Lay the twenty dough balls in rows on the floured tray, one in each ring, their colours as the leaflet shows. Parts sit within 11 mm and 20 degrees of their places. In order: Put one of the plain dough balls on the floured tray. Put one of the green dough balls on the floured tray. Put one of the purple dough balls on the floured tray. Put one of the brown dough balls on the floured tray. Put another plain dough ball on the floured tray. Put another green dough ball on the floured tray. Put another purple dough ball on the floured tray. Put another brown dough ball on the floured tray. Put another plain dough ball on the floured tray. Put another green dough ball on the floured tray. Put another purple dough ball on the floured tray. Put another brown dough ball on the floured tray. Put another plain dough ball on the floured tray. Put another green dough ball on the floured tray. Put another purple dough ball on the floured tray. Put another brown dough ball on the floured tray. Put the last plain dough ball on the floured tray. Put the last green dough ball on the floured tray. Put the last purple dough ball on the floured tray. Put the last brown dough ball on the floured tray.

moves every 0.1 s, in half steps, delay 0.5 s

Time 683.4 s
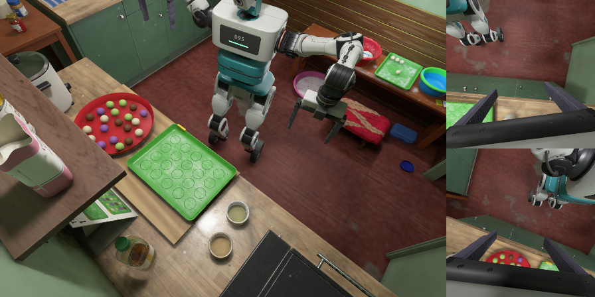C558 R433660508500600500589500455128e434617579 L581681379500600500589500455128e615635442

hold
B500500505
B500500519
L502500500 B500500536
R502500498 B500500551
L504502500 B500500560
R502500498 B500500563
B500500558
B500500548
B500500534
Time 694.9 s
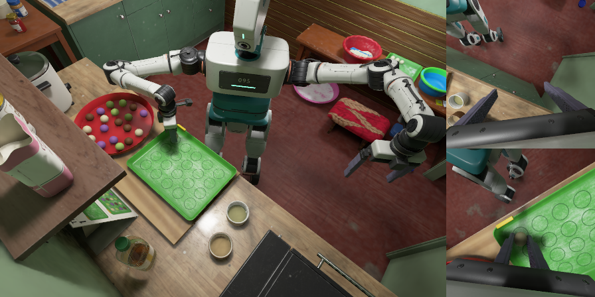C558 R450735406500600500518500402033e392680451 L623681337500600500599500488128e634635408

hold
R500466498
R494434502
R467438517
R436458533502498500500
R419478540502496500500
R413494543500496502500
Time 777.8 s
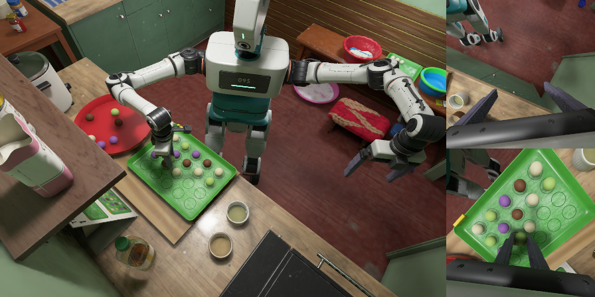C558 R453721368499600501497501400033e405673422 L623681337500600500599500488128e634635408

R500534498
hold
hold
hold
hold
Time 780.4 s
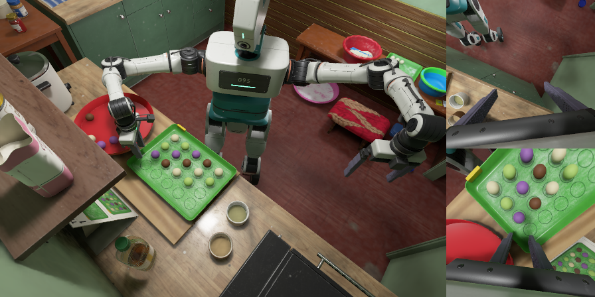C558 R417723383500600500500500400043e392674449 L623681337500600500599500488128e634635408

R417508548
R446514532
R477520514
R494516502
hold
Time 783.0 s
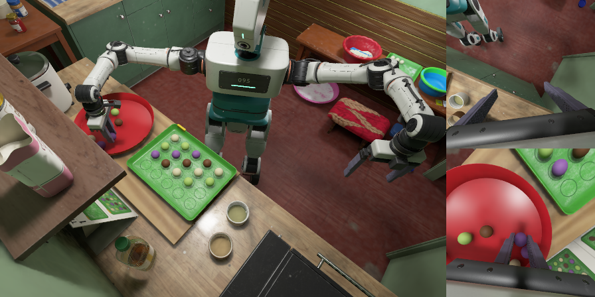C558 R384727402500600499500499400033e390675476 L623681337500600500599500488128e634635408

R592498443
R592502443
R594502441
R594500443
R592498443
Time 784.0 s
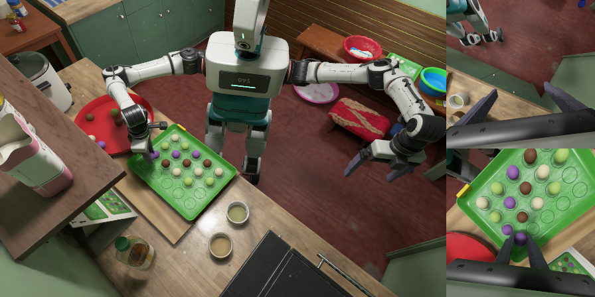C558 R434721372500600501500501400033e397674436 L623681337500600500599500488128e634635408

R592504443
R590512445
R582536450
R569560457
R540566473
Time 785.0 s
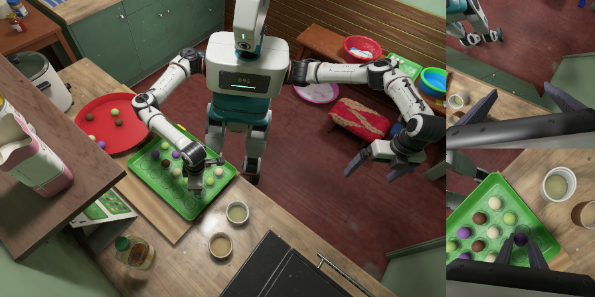C558 R482732342499600501500501400033e434675398 L623682337500600500599500488128e634635408

hold
hold
hold
R500466500
R494434504
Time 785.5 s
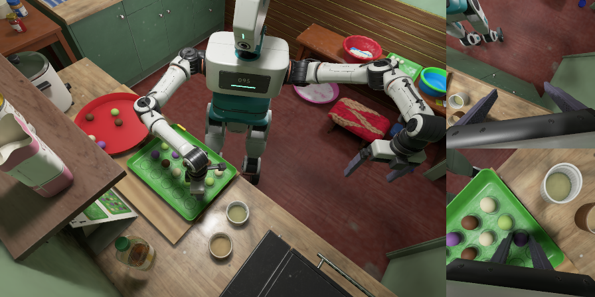C558 R482736342500600500500500400044e434677399 L623681337500600500599500488128e634635408

R468434522
R437458545
R418480556
R414494561
R412500561
R412500561
R412502561
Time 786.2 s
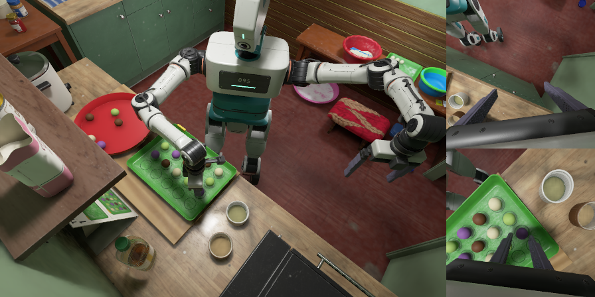C558 R477725345500600500500500400044e427672403 L624682337500600500599500488128e634635408

R414502561
R414500561
R412500561
R412500563
R414500561
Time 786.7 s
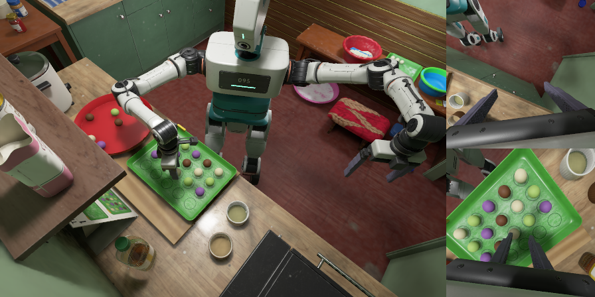C558 R453723362501600499500499400044e406674421 L623681337500600500599500488128e634635408

R414500561
R412500561
R412500561
R414500559
R414500559
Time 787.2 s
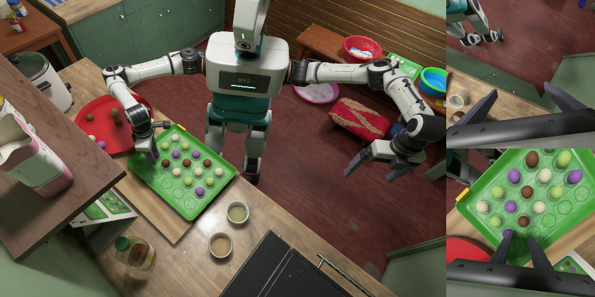C558 R432723377501600500500500400044e395675440 L623681337500600500599500488128e634635408

R412500561
R412500561
R412500561
R414500561
R414500561
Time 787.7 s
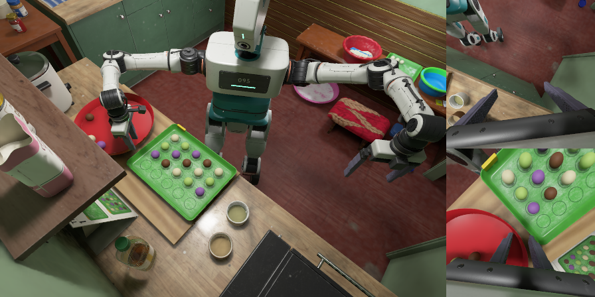C558 R405723395501600500500500400044e390675468 L623681337500600500599500488128e634635408

R414498559e507502540
R412500559e507506534
R412500561e506504526
R414500561
R412502561
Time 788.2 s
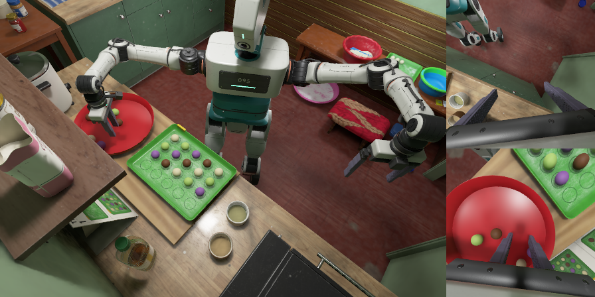C558 R381723411501600500500500400044e391674484 L623681337500600500599500488128e634635408

R418508554
R447516536
R477522516
R494514502
hold
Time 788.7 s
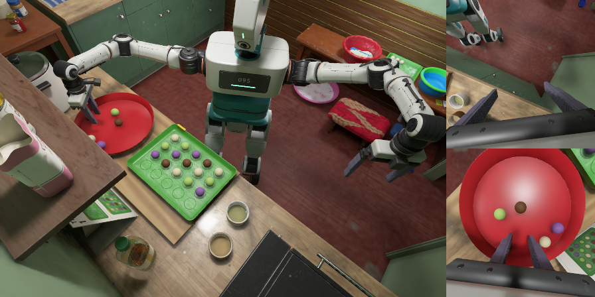C558 R359723426501600500500500400044e393675490 L623681337500600500599500488128e634635408

R500500498
hold
R500506500
R500528500
R500550500500500500489
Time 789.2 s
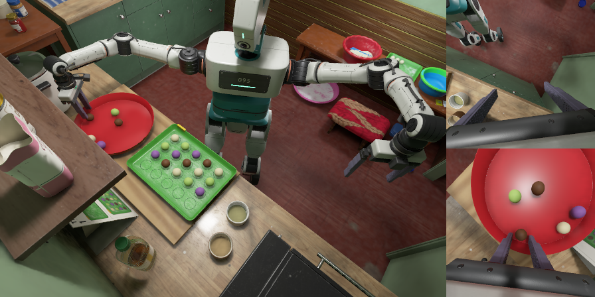C558 R347727435501600500500500400044e393674491 L623681337500600500599500488128e634635408

R500544500
R500526500
R500510500
hold
hold
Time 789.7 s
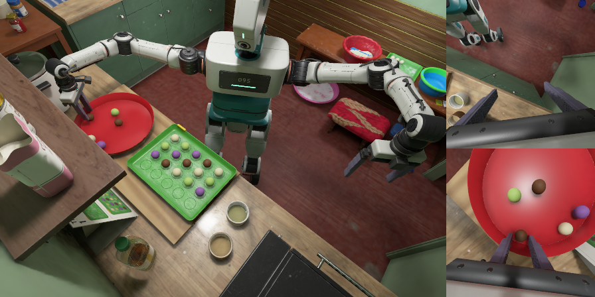C558 R347732434500600500500500400044e393674492 L623681337500600500599500488128e634635408

hold
R500502500
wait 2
R500468500e500506498
R506434496e497506492
R530430476
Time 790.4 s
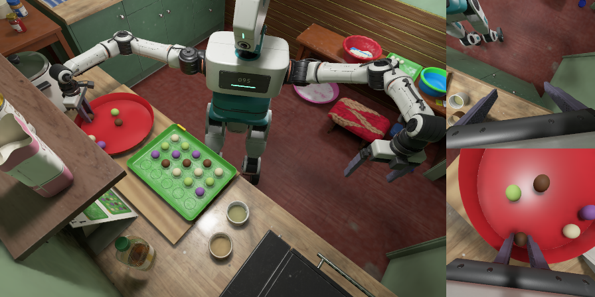C558 R347736434500600500500500400033e394674493 L623681337500600500599500488128e634635408

R557444454500496500500
R570468441500492500500
R575488436500490500500
R579498436500490500500
R577500436500490500500
R577500434500490498500
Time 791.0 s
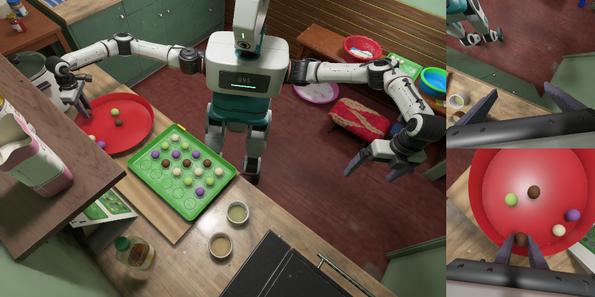C558 R352724431500600500501500400033e393675491 L623681337500600500599500488128e634635408

R579500434500490498500
R579500436500490498500
R577500436500490498500
R577500436500492498500
R577500436500492500500
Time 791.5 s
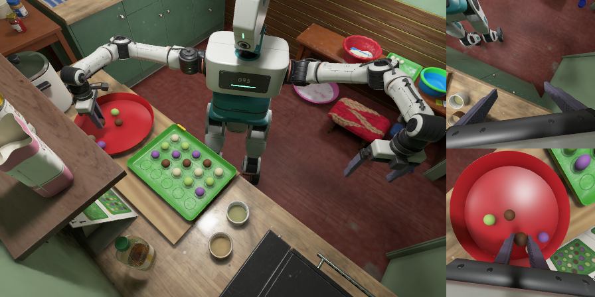C558 R373721414499600500510500400033e391674485 L623681337500600500599500488128e634635408

R577500436500490500500
R577502434498490498500e507496429 Le500502500
R577504434498492498500
R577510436498494500500
R570536445
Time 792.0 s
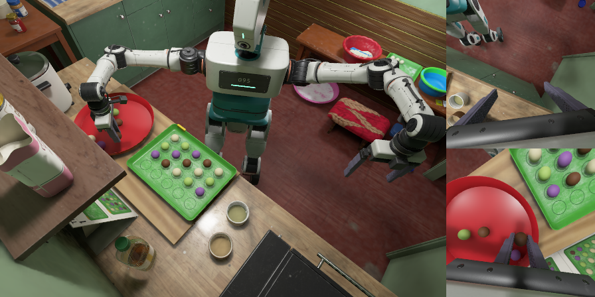C558 R396721394499600501519501402033e390675465 L623681337500600500599500488128e634635408

R557560454
R534564471500500498500
R513556489500500498510
R502532498
hold
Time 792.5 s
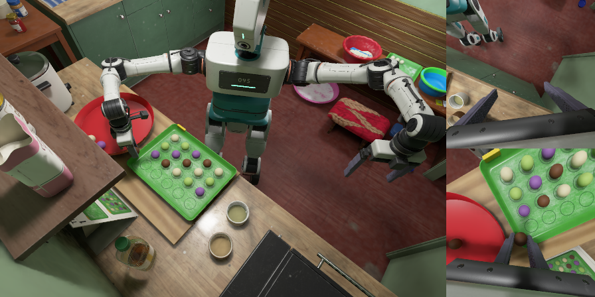C558 R417725377499600500526501403033e393675445 L623681337500600500599500488128e634635408

hold
R500500500
hold
hold
hold
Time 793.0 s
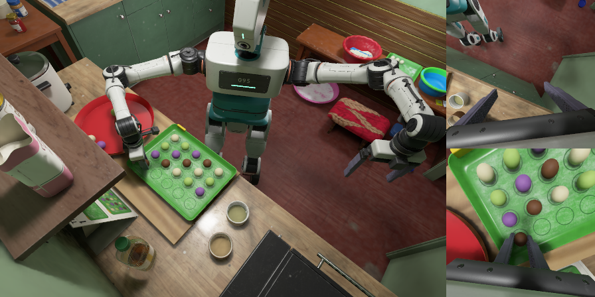C558 R422736373500600501526501403033e394679442 L623681337500600500599500488128e634635408

R500466500
R492434503
R463436517500498500500
R430458533500496500500
R409478543500494500500
R403494547500492500500
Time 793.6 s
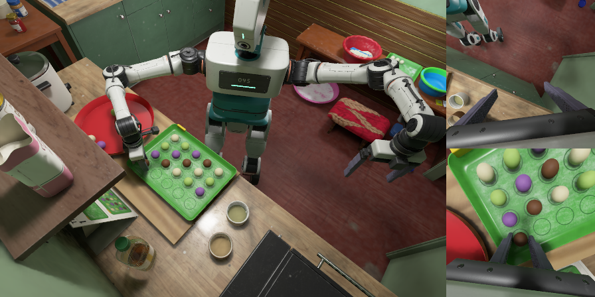C558 R422736374500600501526501403043e394679442 L623681337500600500599500488128e634635408

R403500547500490500500
R403500547502490502500
R403500545502492502500
R403500545500492502500
R401500548500490502500
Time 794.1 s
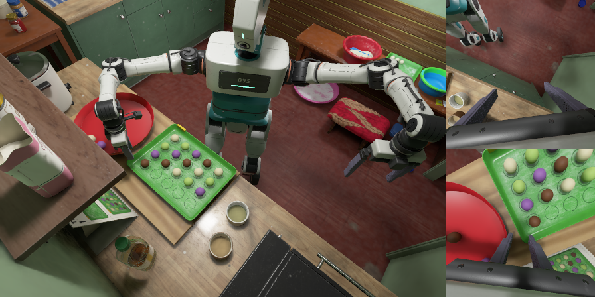C558 R406723381500600500529500404043e392675450 L623681337500600500599500488128e634635408

R401500548500490502500
R403504545500494500500
R409508543500496500500
R440516529
R475522510
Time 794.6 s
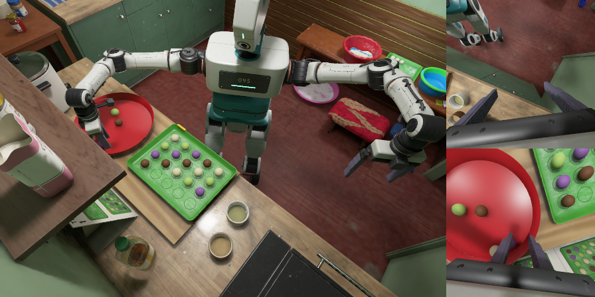C558 R379723393500600500538500407043e390675464 L623681337500600500599500488128e634635408

R494514500
R498504500
R500500500500500502500
hold
hold
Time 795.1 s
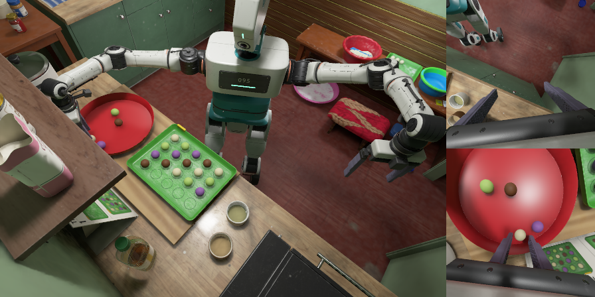C558 R358726404501600500542499409043e390675469 L623681337500600500599500488128e634635408

R500528500
R498554498500500500489
R498548498
R500526500
hold
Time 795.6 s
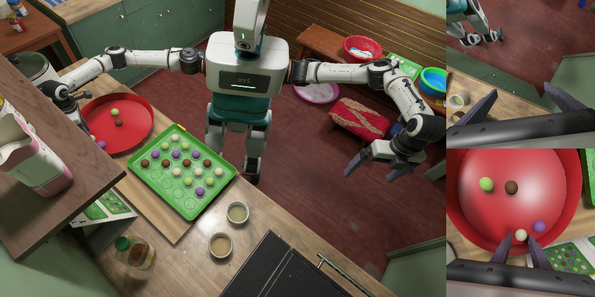C558 R357727404500600500542500409043e390675469 L623681337500600500599500488128e634635408

R500502500
hold
hold
hold
hold
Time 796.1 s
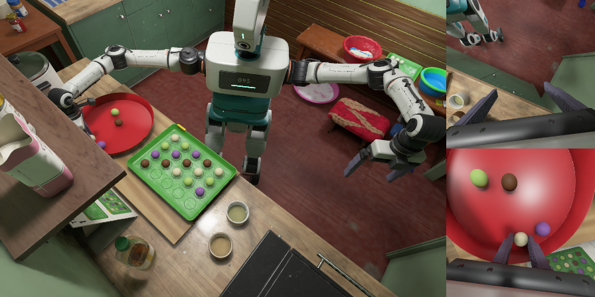C558 R357736404500600500542500409035e390676470 L623681337500600500599500488128e634635408

R500466498
R506434496
R535430481500498500500
R566446467
R583468456500498500500
R589486451500496500500e500494474
R591496451e502494470 Le502494502
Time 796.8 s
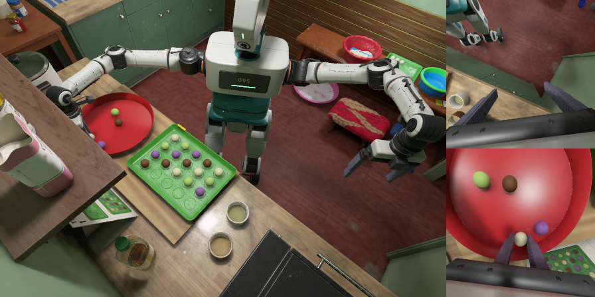C558 R357731403500600500542500409033e390676470 L623681337500600500599500488128e634635408

R593500451500496498500e503498462
R593502451500496498500e505500458 Le498502500
R593500451500496498500
R591500453500496498500
R593500453500496498500
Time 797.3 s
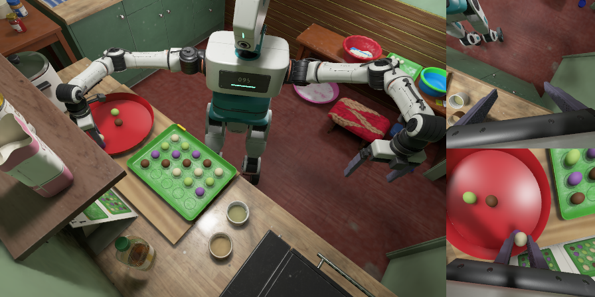C558 R377721393499600500544500410033e390675465 L623681337500600500599500488128e634635408

R593500451500496500500
R591502451500496500500
R591504451e525496436
R589512453500498498500e527498436
R581534456e526508446
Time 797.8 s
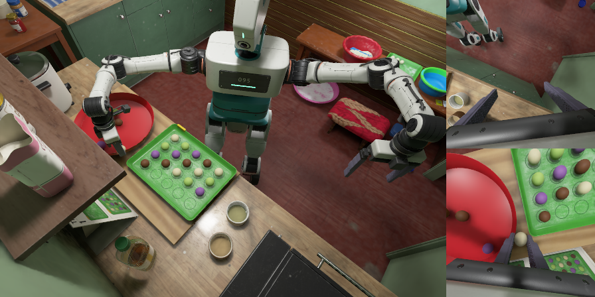C558 R402721380500600500548500412033e391675452 L623681337500600500599500488128e634634408

R567560463
R541564479
R516556493498500498511
R502532498
hold
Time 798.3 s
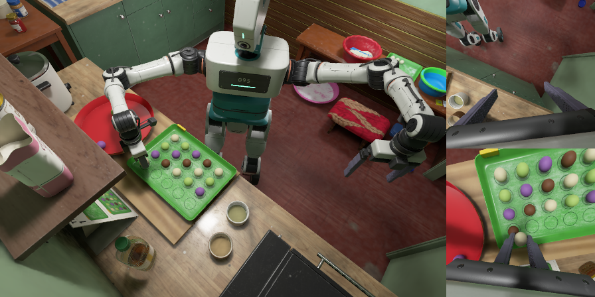C558 R429725366500600501550501413033e399675431 L623682337500600500599500488128e634635408

hold
hold
hold
hold
hold
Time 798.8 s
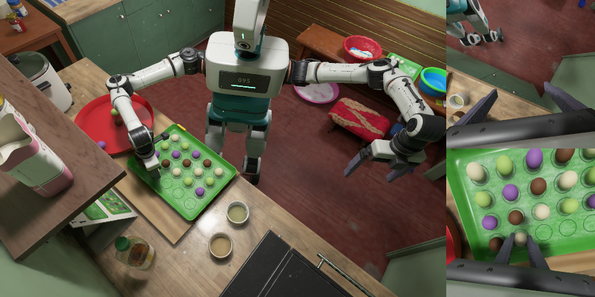C558 R435736363500600500550500413033e401679429 L623681337500600500599500488128e634635408

R500466500
R496434506
R478436530
R456458559
R444478576
R440492581
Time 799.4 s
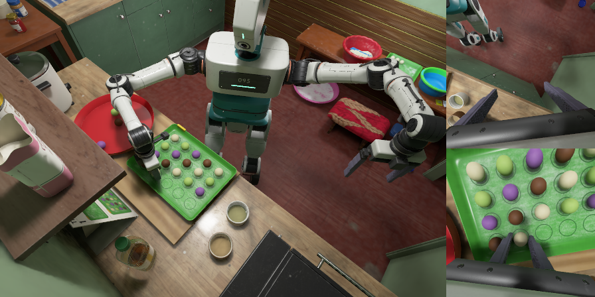C558 R435736363500600500550500413044e401679429 L623681337500600500599500488128e634635408

R440500581
R440500581
R440500581
R440500581502500502500
R440500581
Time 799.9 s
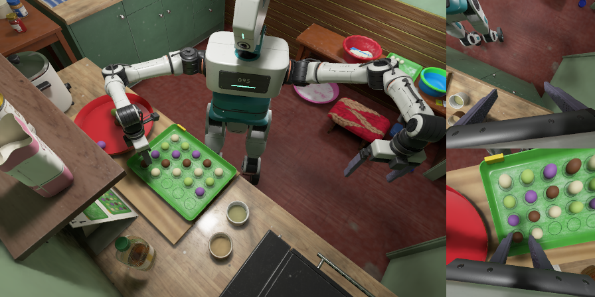C558 R423723378500600499550499413044e393676445 L623681337500600500599500488128e634635408

R440500581
R440500583
R440500583502500500500
R440500581e518502579
R440500579
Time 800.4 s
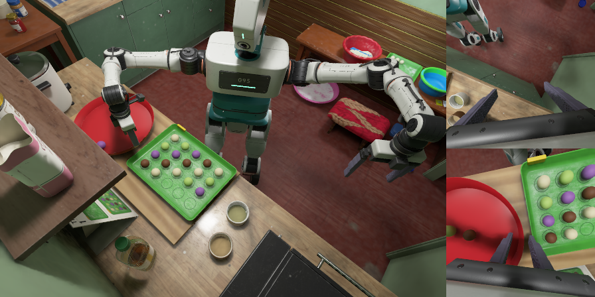C558 R408723398500600499550500413044e390675466 L623681337500600500599500488128e634635408

R440500581
R440502583e531486566
R440504581e535472566
R443506574e534468556
R464514549
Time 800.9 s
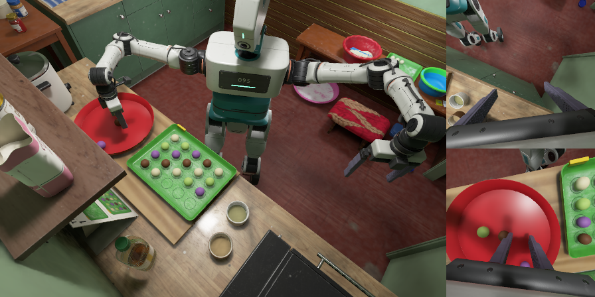C558 R390723422500600499550499413044e394675495 L623681337500600500599500488128e634635408

R484520521
R494516504
hold
hold
hold
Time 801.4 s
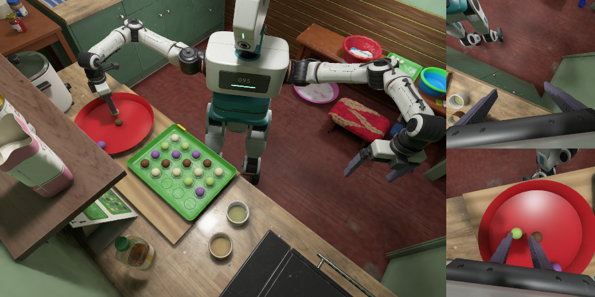C558 R376724442500600500550500413044e402670509 L623681337500600500599500488128e634635408

R502526502
R502552504500500500488
R500546504
R498526502
R500510500
hold
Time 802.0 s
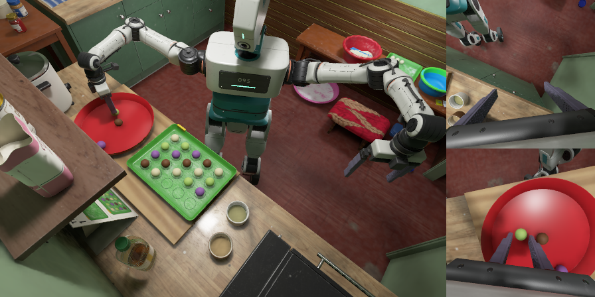C558 R374727443500600500550500413044e403669511 L623681337500600500599500488128e634635408

hold
R500504500500500500497
hold
hold
R500470500
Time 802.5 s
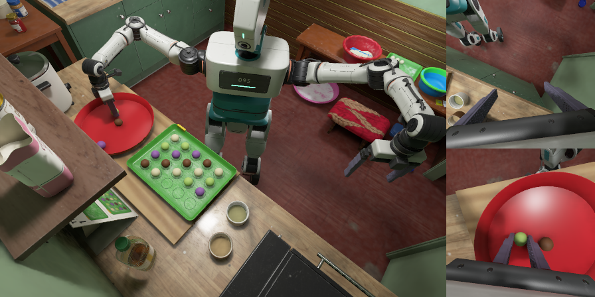C558 R375735443499600500550500413035e404669512 L624682337500600500599500488128e634635408

R504436494e493504490
R526430468500498498500
R550446438
R562470421502496500500
R566488415500494500500
R568496413500494500500
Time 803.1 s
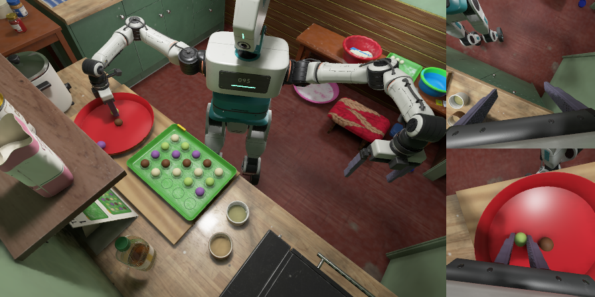C558 R374733443499600500550500413033e404669512 L623681337500600500599500488128e634635408

R568498415500494500500
R568500415500494498500
R568502415498494498500
R568500413498494500500
R568500413500494500500
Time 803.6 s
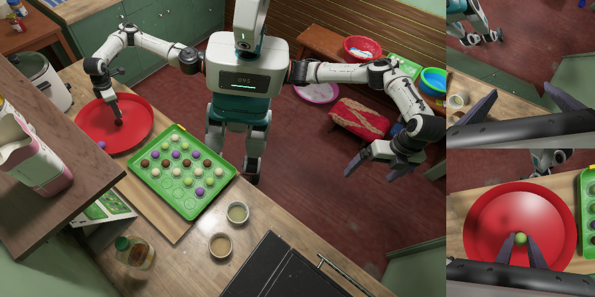C558 R387721427500600500553500415032e396670500 L623681337500600500599500488128e634635408

R568500415500494498500
R568500415e510514395
R568500415498496500500e518510396
R568500413498494500500e526506398
R568500413498492500500e531494405
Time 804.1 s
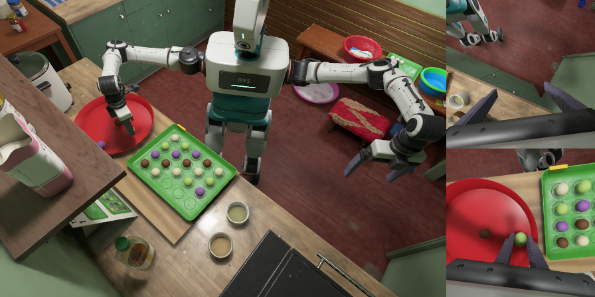C558 R406721404499600500557501418032e390675473 L623681337500600500599500488128e634635408

R568500415498494500500e537480409
R568504415498496500500e544476414 Le498500500
R566512415498496500500
R558536423
R549560436
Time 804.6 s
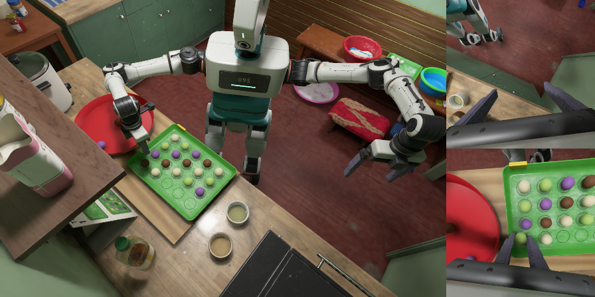C558 R425721380500600501561501421032e394679443 L623682337500600500599500488128e634634408

R529566462
R511558485498500498511
R500534498
hold
hold
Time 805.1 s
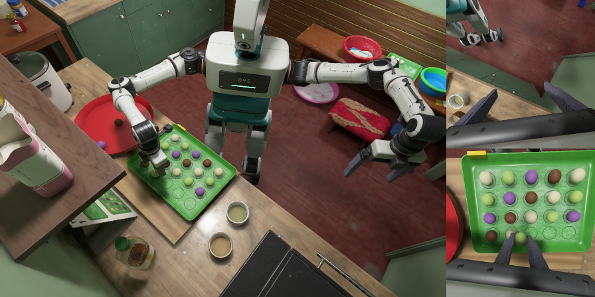C558 R445727356500600501564501423032e409677417 L623682337500600500599500488128e634634408

hold
hold
hold
hold
R500466500
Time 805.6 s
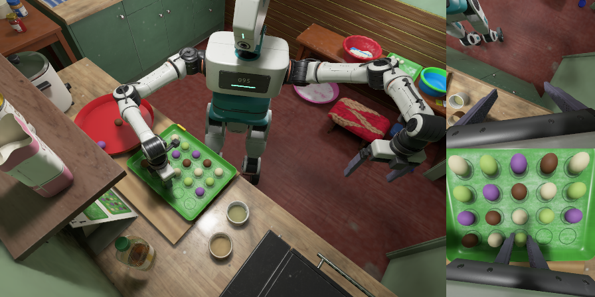C558 R447736352500600500564500423033e410680416 L623681337500600500599500488128e634634408

R494434502
R467434518
R437456537
R419478546
R413494549
R414502551
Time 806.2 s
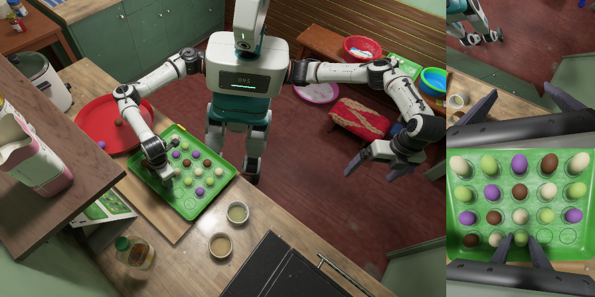C558 R447731352500600500564500423043e410677416 L623681337500600500599500488128e634634408

R414500551
R414500551
R414500551
R414500551
R413500549
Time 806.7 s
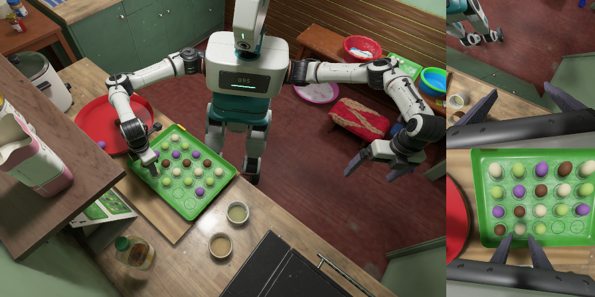C558 R431723362500600500564499423043e401676428 L623681337500600500599500488128e634634408

R413500549
R414500551
R414500551
R414502551
R414504551
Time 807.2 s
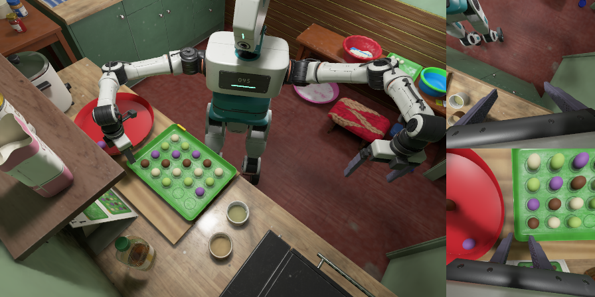C558 R407723375501600500564499423043e393676446 L623681337500600500599500488128e634634408

R419506546
R446514530
R477522512
R494516502
hold
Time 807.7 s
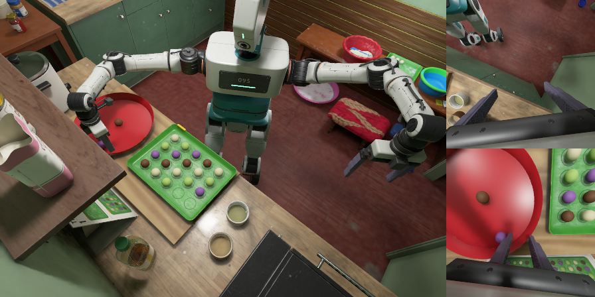C558 R380723390501600500564499424043e390676463 L623681337500600500599500488128e634634408

hold
R500528500
R500552502500500502489
R500546502
R500526500
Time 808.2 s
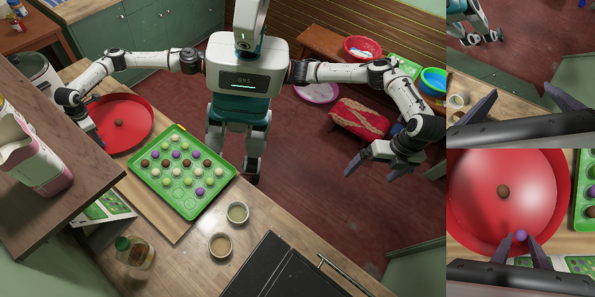C558 R370727396501600500564500423043e390676466 L623681337500600500599500488128e634634408

R500512500
hold
R500506500500500498497
hold
hold
